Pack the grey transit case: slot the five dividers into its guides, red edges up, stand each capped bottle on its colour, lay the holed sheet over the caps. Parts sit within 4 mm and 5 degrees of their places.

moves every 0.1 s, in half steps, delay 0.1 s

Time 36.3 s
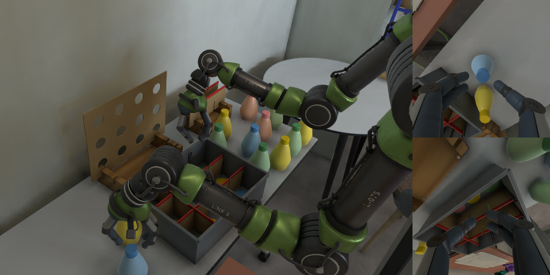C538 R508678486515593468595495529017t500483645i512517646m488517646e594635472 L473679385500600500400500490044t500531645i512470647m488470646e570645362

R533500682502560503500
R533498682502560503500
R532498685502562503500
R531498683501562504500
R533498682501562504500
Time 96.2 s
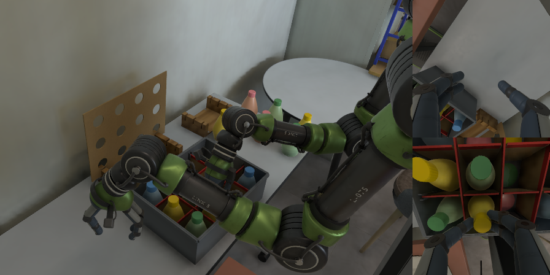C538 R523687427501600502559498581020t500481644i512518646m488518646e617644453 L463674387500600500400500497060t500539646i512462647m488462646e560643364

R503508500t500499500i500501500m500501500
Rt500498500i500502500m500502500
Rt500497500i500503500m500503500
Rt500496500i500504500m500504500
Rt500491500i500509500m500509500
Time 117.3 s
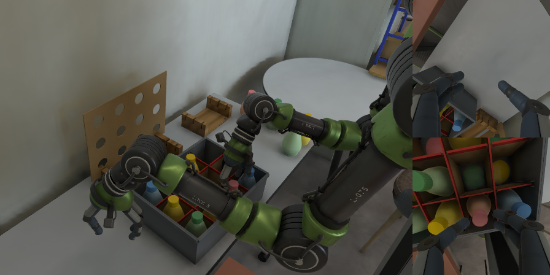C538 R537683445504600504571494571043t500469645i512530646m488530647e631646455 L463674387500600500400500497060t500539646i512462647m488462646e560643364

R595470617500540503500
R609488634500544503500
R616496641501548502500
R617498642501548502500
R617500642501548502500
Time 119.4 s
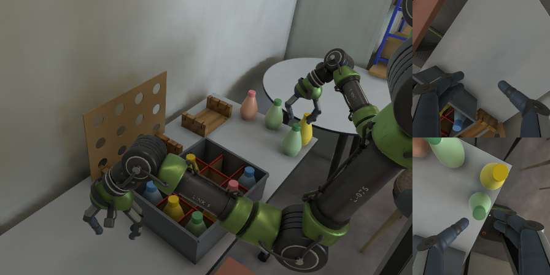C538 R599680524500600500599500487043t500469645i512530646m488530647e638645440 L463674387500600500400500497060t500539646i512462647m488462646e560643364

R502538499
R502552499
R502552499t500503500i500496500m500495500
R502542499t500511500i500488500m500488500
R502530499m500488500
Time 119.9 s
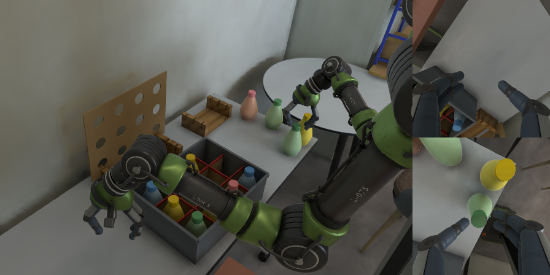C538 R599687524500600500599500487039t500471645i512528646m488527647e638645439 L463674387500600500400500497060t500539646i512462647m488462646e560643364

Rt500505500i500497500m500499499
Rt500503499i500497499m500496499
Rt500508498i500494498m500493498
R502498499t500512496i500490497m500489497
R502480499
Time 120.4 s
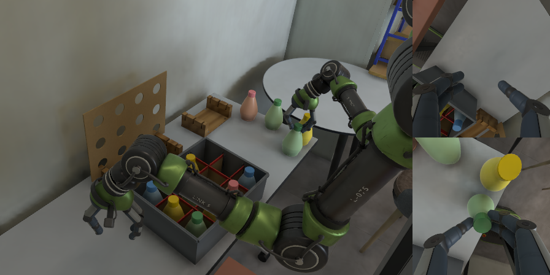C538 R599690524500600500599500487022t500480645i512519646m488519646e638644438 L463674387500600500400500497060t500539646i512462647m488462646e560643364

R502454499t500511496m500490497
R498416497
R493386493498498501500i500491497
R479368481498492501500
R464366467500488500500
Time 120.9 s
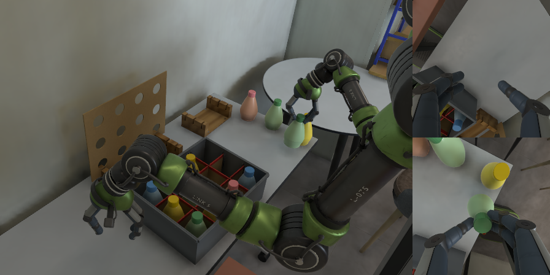C538 R598677523500600500599500487021t500481644i512519646m488519646e638645440 L463674387500600500400500497060t500539646i512462647m488462646e560643364

R443380450500482500500
R424400434500476500500
R408426418498472501500
R397450409498468501500
R390472403498466501500
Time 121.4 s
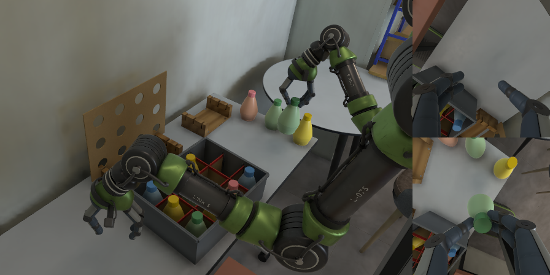C538 R585656512500600501600500501021t500481644i512519646m488519646e638646447 L463674387500600500400500497060t500539646i512462647m488462646e560643364

R387486401498466501500
R385496400498466501500
R385498400498466501500
R384500398498464501500
R384500398498464501500
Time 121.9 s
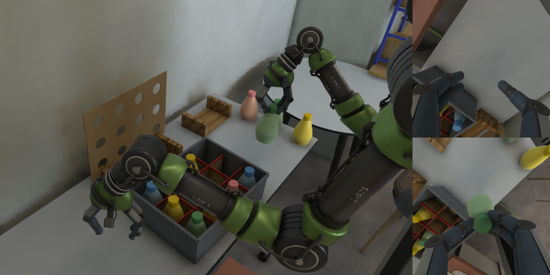C538 R563654493501600500597499524021t500481644i512519646m488519646e637646453 L463674387500600500400500497060t500539646i512462647m488462646e560643364

R383502399498464501500
R383502399500464503500
R383500399500466503500
R385500400498466501500
R390500403498466501500
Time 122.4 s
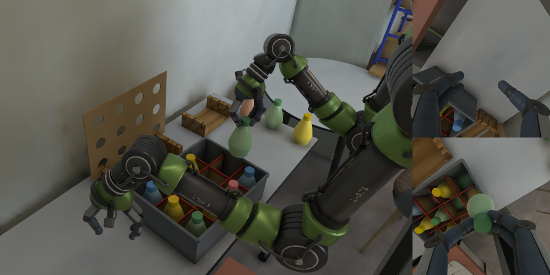C538 R539654473501600501588499547021t500481644i512519646m488519646e625646459 L463674387500600500400500497060t500539646i512462647m488462646e560643364

R398500410498468501500
R419500430498476501500
R442500448498482501500
R468498471
hold
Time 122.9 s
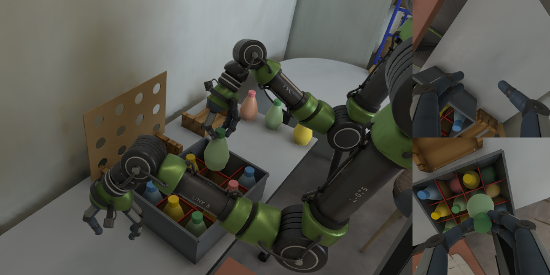C538 R522654459501600500579499562021t500481644i512519646m488519646e609643459 L463674387500600500400500497060t500539646i512462647m488462646e560643364

R497498495500498503500
hold
hold
hold
R498522497502500496500
R493548493505500494500
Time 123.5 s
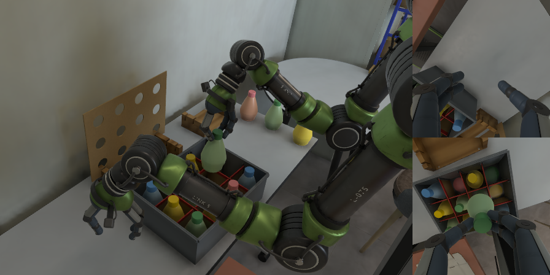C538 R521654457500600500578500563021t500481644i512519646m488519646e608642459 L463674387500600500400500497060t500539646i512462647m488462646e560643364

R493574493505500494500
R497590495
R502602499
R503608500
R503604500
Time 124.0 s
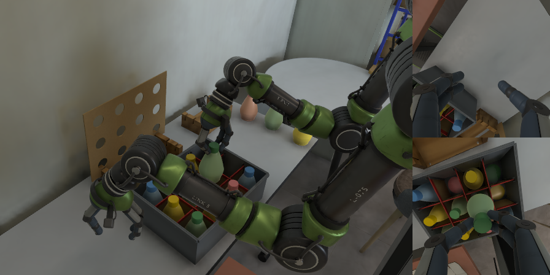C538 R519667457504600503578496563021t500481644i512519646m488519646e611643458 L463674387500600500400500497060t500539646i512462647m488462646e560643364

R503594500
R503578500
R503560500
R503542500
R503526500t500508498i500494499m500492498
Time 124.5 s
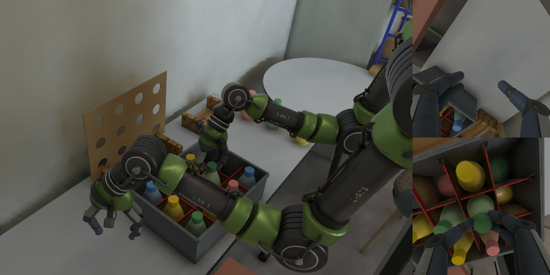C538 R519685457504600503578496563021t500481644i512519646m488519646e616644457 L463674387500600500400500497060t500539646i512462647m488462646e560643364

R502516499t500503499i500498499m500497499
R502508499t500499500i500501500m500501500
Rt500498500i500502500m500502500
Rt500497500i500503500m500503500
R503500500t500496500i500504500m500504500
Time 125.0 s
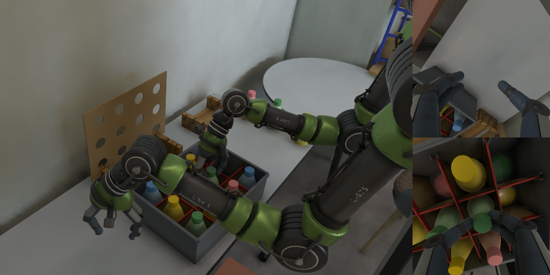C538 R519689457503600503578496563025t500479645i512520646m488520646e617644457 L463674387500600500400500497060t500539646i512462647m488462646e560643364

Rt500491500i500509500m500509500
hold
hold
R503478500
R507456503500502500500
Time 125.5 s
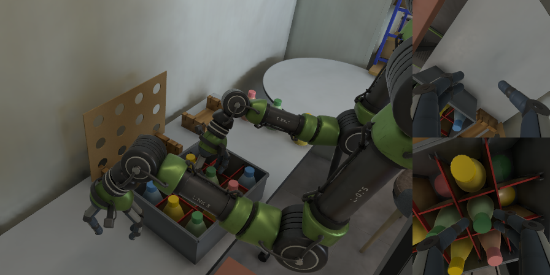C538 R520689457503600503578496563042t500470645i512529646m488529646e617644457 L463674387500600500400500497060t500539646i512462647m488462646e560643364

R525438522500508500500t500500501
R552434546500516500500
R586452577500528500500
R613472601500536500500
R631488616500540500500
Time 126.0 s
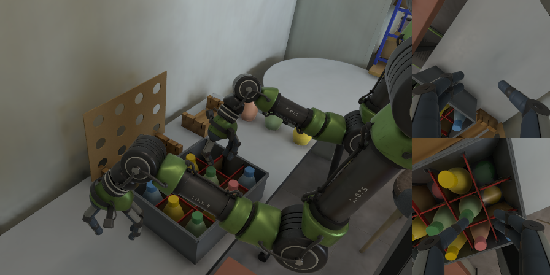C538 R528679464503600502583496555043t500469646i512530646m488530646e621645458 L463674387500600500400500497060t500539646i512462647m488462646e560643364

R638494620501542502500
R640498622501544502500
R640500622501544502500
R640500622500544500500
R640500622500544500500
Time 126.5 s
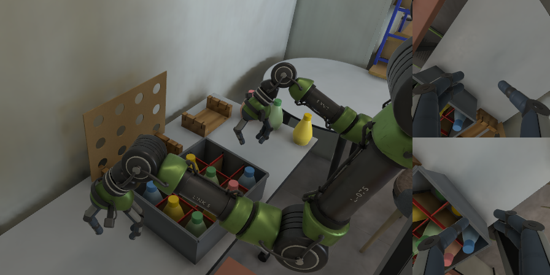C538 R554678488502600501596498529043t500469646i512530646m488530646e641646452 L463674387500600500400500497060t500539646i512462647m488462646e560643364

R640500622500544500500
R638500623503544500500
R640500622503544500500
R638500623503544500500
R637500621500544500500
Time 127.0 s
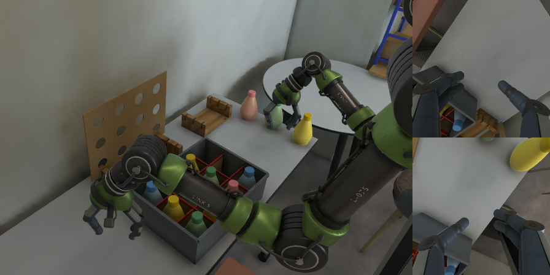C538 R581678512501600500600499499043t500469646i512530646m488530646e643645442 L463674387500600500400500497060t500539646i512462647m488462646e560643364

R632500618500542500500
R622500607502538499500
R610502597502534499500
R591502580502528499500
R572504564502522499500
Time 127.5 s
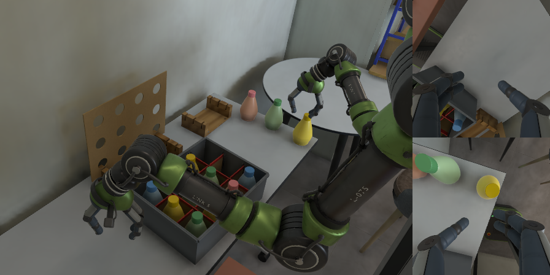C538 R605678534500600499596500473043t500469646i512530646m488530646e636646446 L463674387500600500400500497060t500539646i512462647m488462646e560643364

R551506545502516499500
R535508529
hold
R510502508
R504500502500502500500
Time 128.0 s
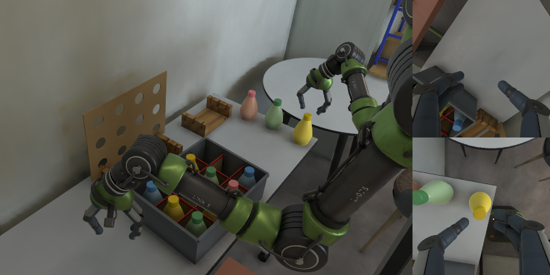C538 R613680541500600500593500464043t500469646i512530646m488530646e634646452 L463674387500600500400500497060t500539646i512462647m488462646e560643364

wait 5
R500498497
hold
hold
R500518497
R500538497
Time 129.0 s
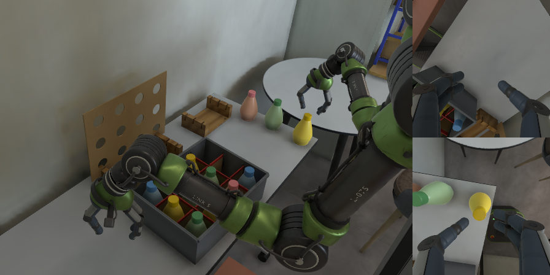C538 R613680542500600500593500464043t500469646i512530646m488530646e634646452 L463674387500600500400500497060t500539646i512462647m488462646e560643364

R500552497
R500552497t500505500i500496500m500496500
R502542499t500512500i500489500m500488500
R502530499t500512500i500489500
Rt500506500i500490500m500494500
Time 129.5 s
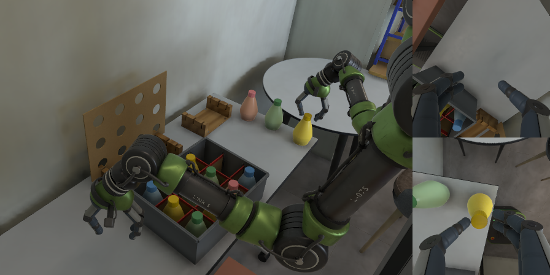C538 R613688541500600499593500464034t500474646i512526646m488526647e634646450 L463674387500600500400500497060t500539646i512462647m488462646e560643364

Ri500496500m500495500
Rt500503499i500500499m500498500
R502498499t500509497i500498499m500495499
R502480499t500514495i500494498m500492497
R500454497t500514494i500491497m500490496
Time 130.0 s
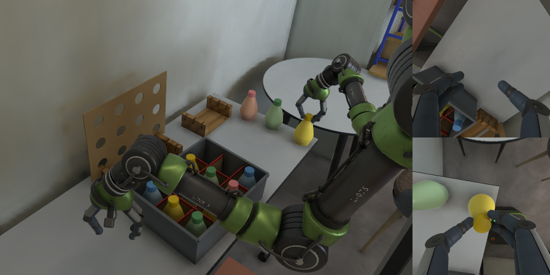C538 R613690541500600500593500464022t500480646i512519646m488520647e634646450 L463674387500600500400500497060t500539646i512462647m488462646e560643364

R498416497501498502500t500513495m500488496
R491386491500496500500t500512496
R479368481500490500500t500511496i500490497
R464366467500484500500
R443380447500476500500
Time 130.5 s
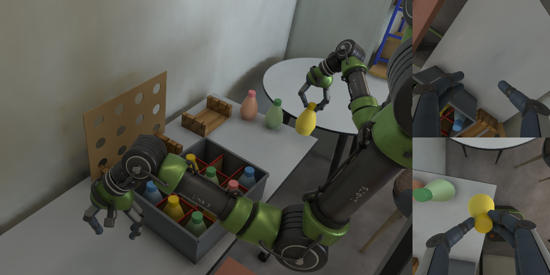C538 R612674540500600500594500466020t500482645i512519646m488521647e634646453 L463674387500600500400500497060t500539646i512462647m488462646e560643364

R424400431500468500500
R408426418500460500500
R398450408498456501500
R391472401498452501500
R387488399498452501500
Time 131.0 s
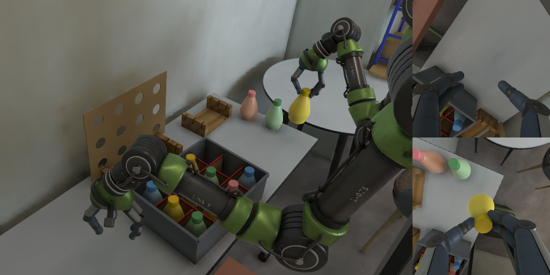C538 R597655528500600501599500487020t500482645i512519646m488520647e634646455 L463674387500600500400500497060t500539646i512462647m488462646e560643364

R384496398498452501500
R384498398498452501500
R384500398498450501500
R384500398498450501500
R384500398498450501500
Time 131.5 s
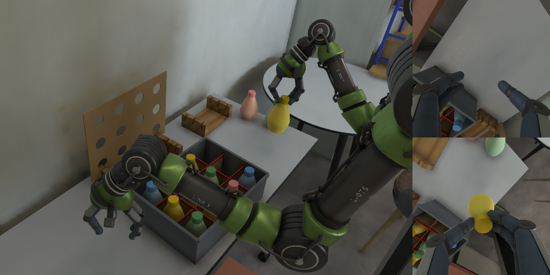C538 R574654508501600501598499519020t500482645i512519646m488520647e635646455 L463674387500600500400500497060t500539646i512462647m488462646e560643364

R384500398498452501500
R384502398498452501500
R388502400498452504500
R396500407498456504500
R407500416498460501500
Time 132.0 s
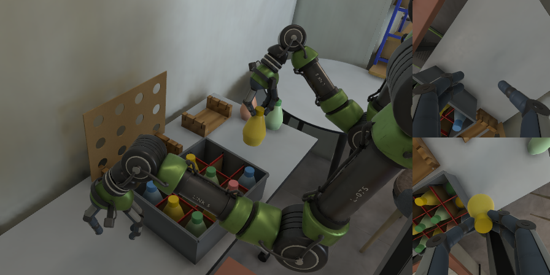C538 R551654489501600501586499550020t500482645i512519646m488520647e627646460 L463674387500600500400500497060t500539646i512462647m488462646e560643364

R422500430498466501500
R438500443498474501500
R457500459498482501500
R472500474498488501500
hold
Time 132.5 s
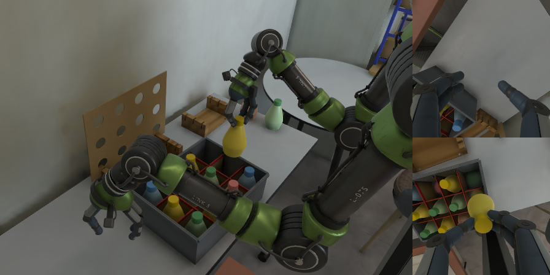C538 R536654475501600500573499568020t500482645i512519646m488520647e617644462 L463674387500600500400500497060t500539646i512462647m488462646e560643364

R493500493
R498498497500498503500
Rt500511497m500487495
hold
R503498500500500500500
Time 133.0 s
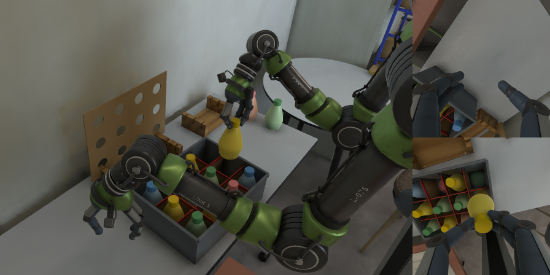C538 R534654473500600500571500570020t500482645i512519646m488520647e616644462 L463674387500600500400500497060t500539646i512462647m488462646e560643364

R502502499
R498522497504500495500
R490546492506500491500
R493570493
R495588496
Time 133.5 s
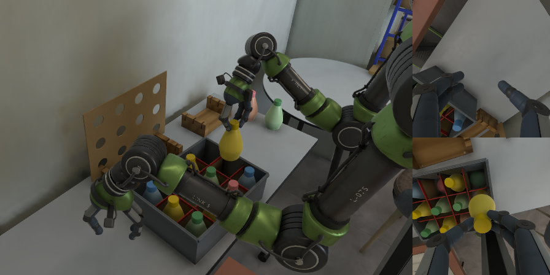C538 R533657473502600501571498570020t500481646i512518646m488519646e616644462 L463674387500600500400500497060t500539646i512462647m488462646e560643364

R500600497502500499500
R502608499
R503604500
R504596499
R502578499
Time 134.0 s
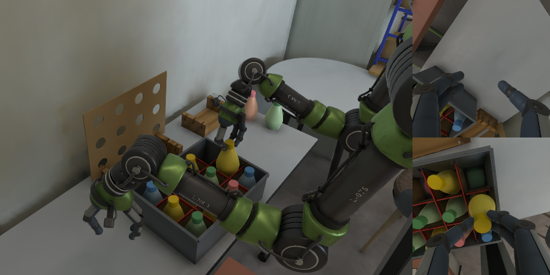C538 R532676472504600503571495570020t500481646i512518646m488519646e621645459 L463674387500600500400500497060t500539646i512462647m488462646e560643364

R502560499
R502540499
R503526500t500509497i500494498m500491497
R503516500t500503499i500498499m500497499
Rt500499500i500501500m500501500
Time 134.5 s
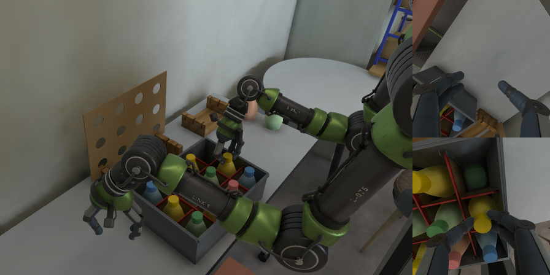C538 R532688472504600503571495570020t500481646i512518646m488519646e624645458 L463674387500600500400500497060t500539646i512462647m488462646e560643364

R502504499t500498500i500502500m500502500
Rt500497500i500503500m500503500
Rt500496500i500504500m500504500
Rt500490500i500510500m500509500
Ri500508500m500508500
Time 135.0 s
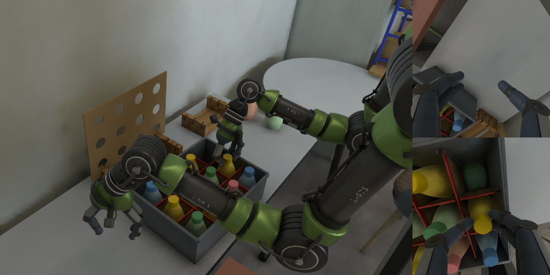C538 R532689472504600503571495570028t500477646i512522646m488523646e624646458 L463674387500600500400500497060t500539646i512462647m488462646e560643364

hold
Rm500502500
Rm500499500
R503488500m500499500
R503468500
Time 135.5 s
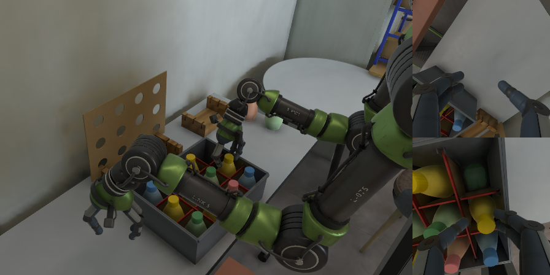C538 R532689472504600503571495570044t500469646i512530646m488530646e625646458 L463674387500600500400500497060t500539646i512462647m488462646e560643364

R513448518500506500500i500500501
R531436551500514500500
R556442590500522503500
R578462624500530503500
R590482642500536503500
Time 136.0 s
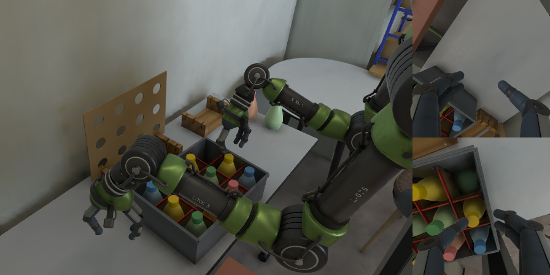C538 R537680481503600502576496565044t500469646i512530647m488530646e625646459 L463674387500600500400500497060t500539646i512462647m488462646e560643364

R595492653501540502500
R598498656500540500500
R599500658500540500500
R599500658501540502500
R601500657501540502500
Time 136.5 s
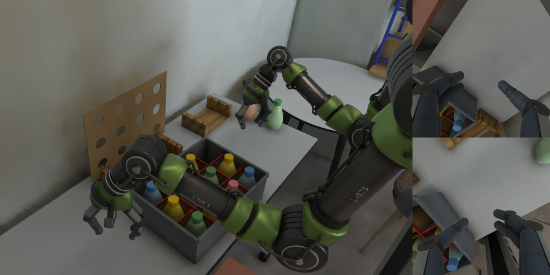C538 R555678511502600500590498543044t500469646i512530647m488530646e630646460 L463674387500600500400500497060t500539646i512462647m488462646e560643364

R601500657503540500500
R600498659503540500500
R598500656503540500500
R595500653500540500500
R588500639500536500500
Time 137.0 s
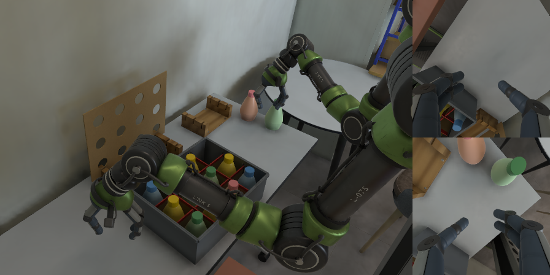C538 R574678542501600500599499517044t500469646i512530647m488530646e628645468 L463674387500600500400500497060t500539646i512462647m488462646e560643364

R577500620500530500500
R560502592503524500500
R542506563503516500500
R525506536503510500500
R513504518
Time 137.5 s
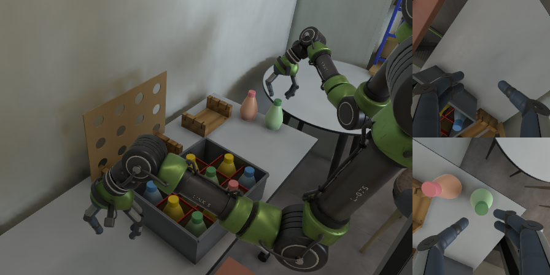C538 R587679562500600500600500499044t500469646i512530647m488530646e627642480 L463674387500600500400500497060t500539646i512462647m488462646e560643364

hold
hold
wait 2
R502518499
R502536499
R500550497
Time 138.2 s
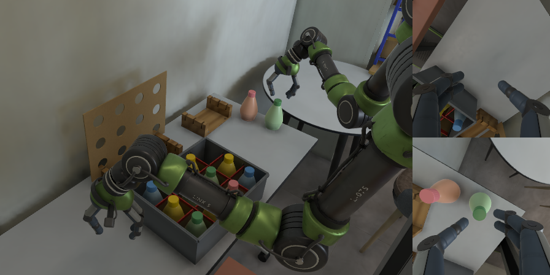C538 R588680564500600500600500497044t500469646i512530647m488530646e627642482 L463674387500600500400500497060t500539646i512462647m488462646e560643364

R500552497t500505500i500495500m500496500
R500542497t500513500i500487500m500488500
R502528499i500487500
R502514499t500506500i500494500m500490500
Ri500496499m500495500
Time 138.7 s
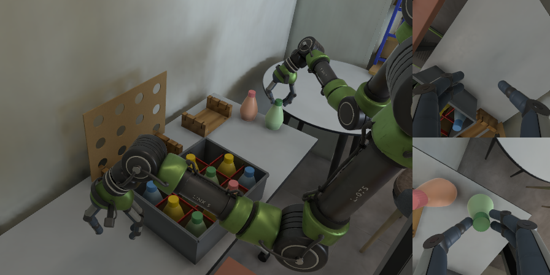C538 R588689564500600500600500497025t500479646i512520647m488521647e628643480 L463674387500600500400500497060t500539646i512462647m488462646e560643364

Rt500505498m500499499
R502498499t500511496i500494498m500496498
R502480499t500515495i500491497m500492497
R500454497t500514495i500490496m500490497
R498416497500500500500
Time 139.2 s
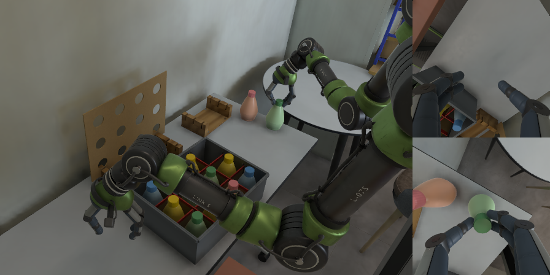C538 R588690564500600500600500497021t500481645i512518647m488520646e628643480 L463674387500600500400500497060t500539646i512462647m488462646e560643364

R493386490500498500500t500512496
R481368477499494498500
R468366461499490498500
R450378440499482498500
R433398422500478500500
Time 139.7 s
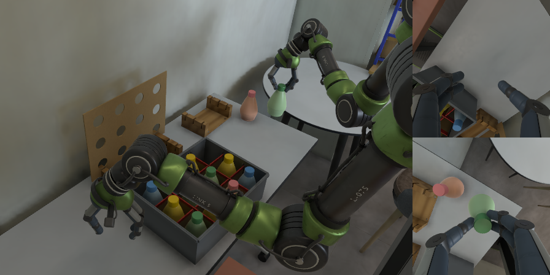C538 R585669561500600500600500500020t500481645i512518646m488520646e626642483 L463674387500600500400500497060t500539646i512462647m488462646e560643364

R419426406498472501500
R409450395498468501500
R404472389498466501500
R402484385500466500500
R401494384498466501500
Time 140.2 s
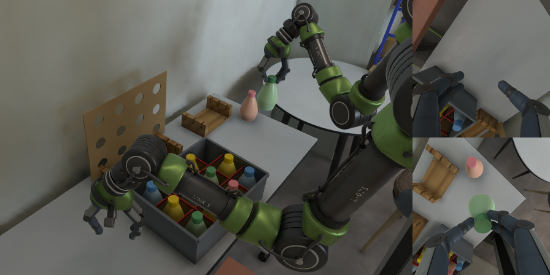C538 R570655544500600501598500518020t500481645i512518646m488520646e621642480 L463674387500600500400500497060t500539646i512462647m488462646e560643364

R399496385498466501500
R399498385498466501500
R399498385498466501500
R399500385498466501500
R399500385498466501500
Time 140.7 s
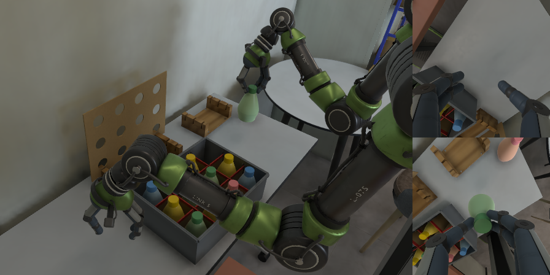C538 R549654522501600500591499540020t500481645i512518646m488520646e616642475 L463674387500600500400500497060t500539646i512462647m488462646e560643364

R401498387498466501500
R403498390498466501500
R410498397498470501500
R420498407498472501500
R436498423501478502500
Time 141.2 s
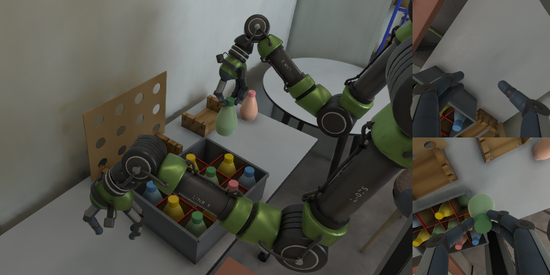C538 R530654500501600500580499560020t500481645i512518646m488520646e607641472 L463674387500600500400500497060t500539646i512462647m488462646e560643364

R449498438501482502500
R463498455500486503500
R474498470498490501500
hold
hold
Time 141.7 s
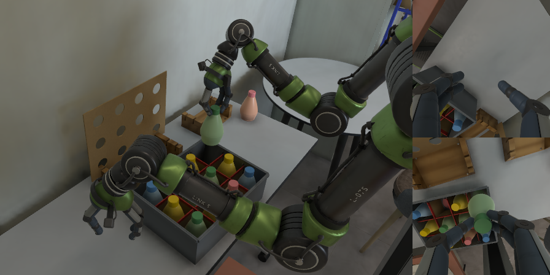C538 R519654488500600500572500570020t500481645i512518646m488520646e601639470 L463674387500600500400500497060t500539646i512462647m488462646e560643364

R500498497
hold
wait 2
Ri500490497m500489496
hold
R503498500
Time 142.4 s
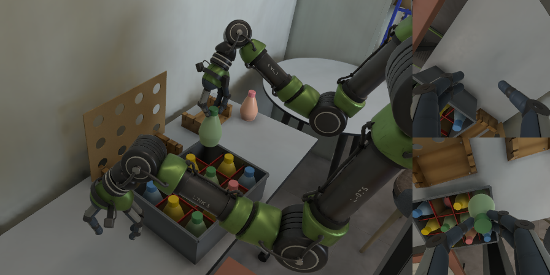C538 R518654487500600500571500571020t500481645i512518646m488520646e601639470 L463674387500600500400500497060t500539646i512462647m488462646e560643364

hold
hold
R498522497500500497500
R491546494502500496500
R491574494
R495588496
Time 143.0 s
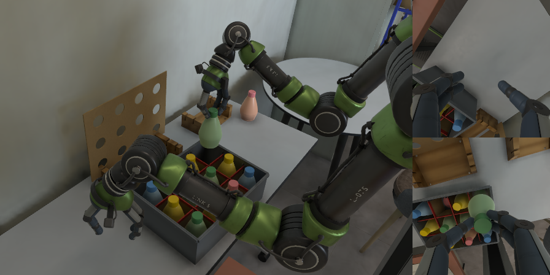C538 R518657486501600500571499571020t500481645i512518647m488520646e601639469 L463674387500600500400500497060t500539646i512462647m488462646e560643364

R500602497502500499500
R503608500
R503604500
R503596500
R503578500
